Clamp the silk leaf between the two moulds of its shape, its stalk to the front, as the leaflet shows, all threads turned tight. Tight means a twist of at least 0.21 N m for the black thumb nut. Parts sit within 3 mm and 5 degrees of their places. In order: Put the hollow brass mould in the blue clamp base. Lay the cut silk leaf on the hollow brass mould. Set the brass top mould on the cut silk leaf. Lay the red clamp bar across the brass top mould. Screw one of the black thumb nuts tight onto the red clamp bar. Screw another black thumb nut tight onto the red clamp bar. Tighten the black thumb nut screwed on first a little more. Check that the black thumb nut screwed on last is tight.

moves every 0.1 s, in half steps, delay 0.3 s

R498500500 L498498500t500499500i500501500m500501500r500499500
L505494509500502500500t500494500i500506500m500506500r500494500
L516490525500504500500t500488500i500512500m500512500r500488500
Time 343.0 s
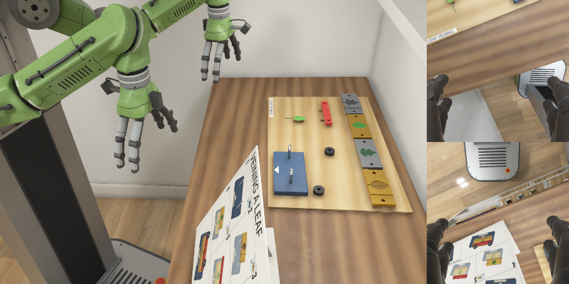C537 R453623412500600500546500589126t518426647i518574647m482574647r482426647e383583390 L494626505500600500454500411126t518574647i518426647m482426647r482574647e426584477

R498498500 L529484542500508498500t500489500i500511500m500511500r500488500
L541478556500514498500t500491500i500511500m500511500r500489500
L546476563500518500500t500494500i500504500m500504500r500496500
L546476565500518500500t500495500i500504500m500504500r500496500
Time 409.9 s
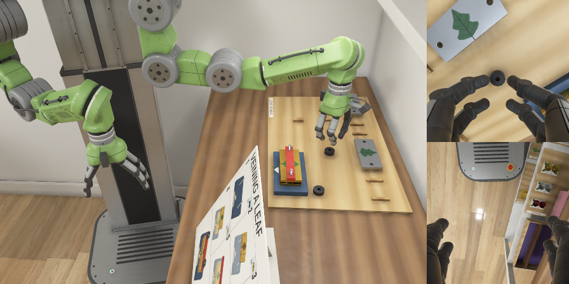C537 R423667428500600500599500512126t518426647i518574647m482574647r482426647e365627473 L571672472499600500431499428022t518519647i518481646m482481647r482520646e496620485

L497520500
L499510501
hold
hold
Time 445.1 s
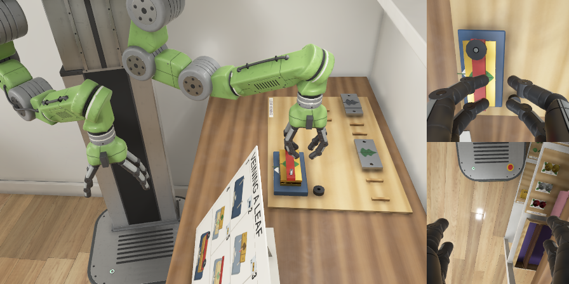C537 R423667428500600500599500512126t518426647i518574647m482574647r482426647e365626473 L547664449499600501600501497024t518520647i518480647m482480647r482520647e479622480

L515502467499412499500e520492483
L515500467499414499500e521494481
L514500466500420500500
L514500466500428500500
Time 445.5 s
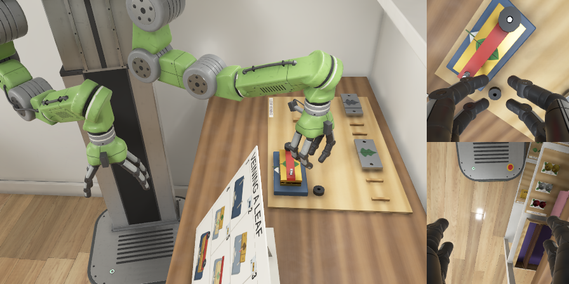C537 R423667428500600500599500512126t518426647i518574647m482574647r482426647e365626473 L550665441500600500580500560024t518520647i518480647m482480647r482520647e483619477

L512500473499446499500
L508500480499464499500
L503498491499482499500
hold
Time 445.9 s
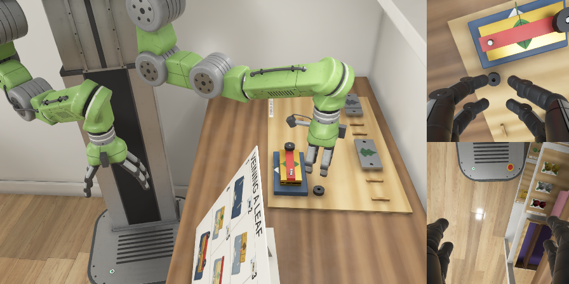C537 R423667428500600500599500512126t518426647i518574647m482574647r482426647e365627473 L554666434499600501535500594024t518520647i518480647m482480647r482520647e488616472

hold
hold
L499514501500500500500
L499532501
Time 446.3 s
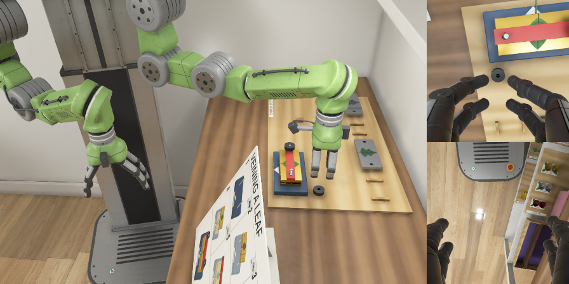C537 R423667428500600500599500512126t518426647i518574647m482574647r482426647e365627473 L554666432500600500524500597024t518520647i518480647m482480647r482520647e489615471

L499550501
L499558501
L497554503
L499544501
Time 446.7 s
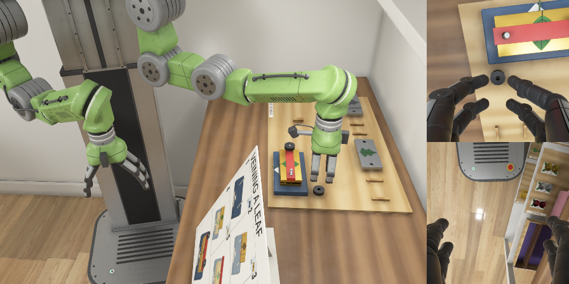C537 R423667428500600500599500512126t518426647i518574647m482574647r482426647e365627473 L555670432500600500524500597024t518520647i518480647m482480647r482520647e489617471

L499532501
L499520501
L496510501
hold
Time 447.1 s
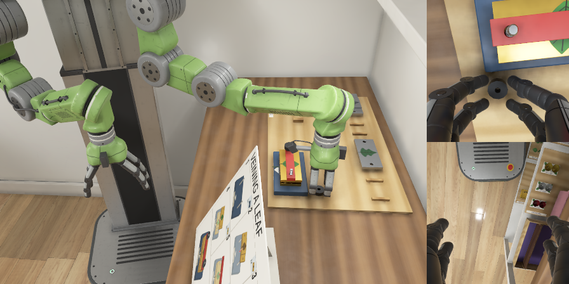C537 R423667428500600500599500512126t518426647i518574647m482574647r482426647e365627473 L555682432499600500524500597024t518520647i518480647m482480647r482520647e489622471

L499498501
hold
Lt500497500i500503500m500503500r500497500
Lt500495500i500505500m500505500r500495500
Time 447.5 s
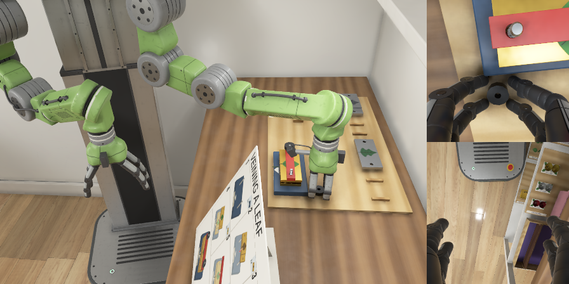C537 R423667428500600500599500512126t518426647i518574647m482574647r482426647e365627473 L555684432500600500524500597024t518520647i518480647m482480647r482520647e488624471

Lt500495500i500505500m500505500r500495500
Lt500495500i500505500m500505500r500495500
Lt500495500i500505500m500505500r500495500
Lt500495500i500505500m500505500r500495500
Lt500495500i500505500m500505500r500495500
